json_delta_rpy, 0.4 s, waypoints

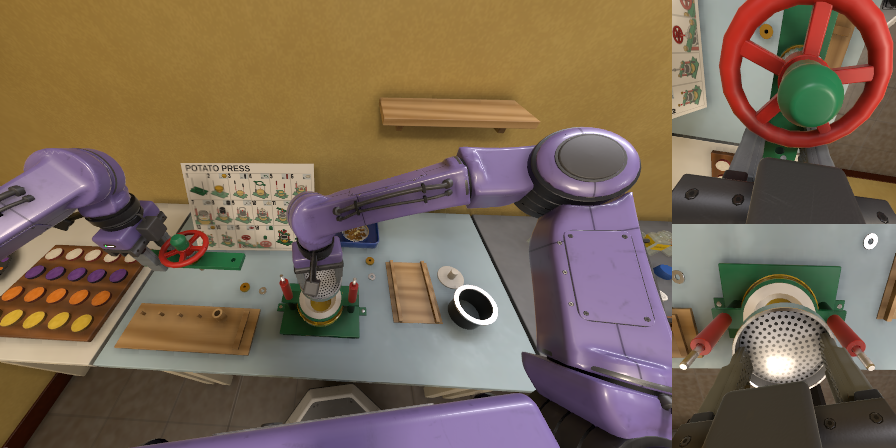R 382 2 191, -1 -1 -100, 5 -100 1, 72. L 427 329 265, 0 0 -100, -99 15 0, 35. Base. Head -6 49. Camera 128 -6 670, 66 -7 -75, -11 -99 0

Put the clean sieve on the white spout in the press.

{"right": {"position": {"x": -3.3, "y": 6.4, "z": -64.0}, "rotation": {"roll": 0.3, "pitch": -0.7, "yaw": -0.3}, "grip": 0.80}, "left": {"position": {"x": 0.7, "y": -1.1, "z": 1.1}, "rotation": {"roll": -0.4, "pitch": 0.1, "yaw": 0.0}, "grip": 0.00}, "head": {"pan": 0.1, "tilt": 0.0}}
